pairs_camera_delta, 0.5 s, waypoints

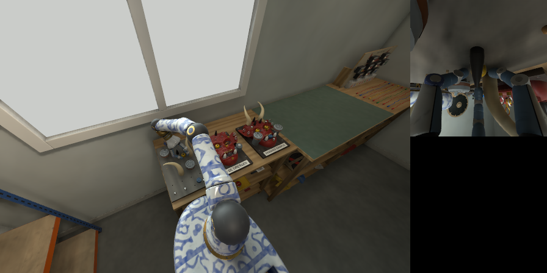R -133 116 891, 58 73 37, 72 -67 20, 41, tips 0 -29 147, 25 15 147, -23 13 146. Base. Camera 1611, 0 -69 -72

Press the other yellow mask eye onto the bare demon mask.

position x=-2 y=-7 z=-7 grip=+5 thumb thumb_x=+0 thumb_y=-1 thumb_z=+0 index index_x=+1 index_y=+1 index_z=+0 middle middle_x=-4 middle_y=+2 middle_z=+1 | base forward=+0 left=+0 turn_left=+0.0
